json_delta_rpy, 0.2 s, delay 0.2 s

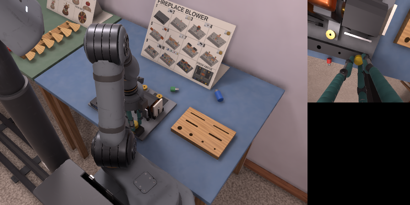R 290 292 58, 0 0 -100, 87 -50 0, 29. Base. Camera -145 -198 940, 49 43 -76, 63 -78 -3

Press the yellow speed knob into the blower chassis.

{"arm": {"position": {"x": 0.0, "y": 0.1, "z": -3.6}, "grip": 0.14}}
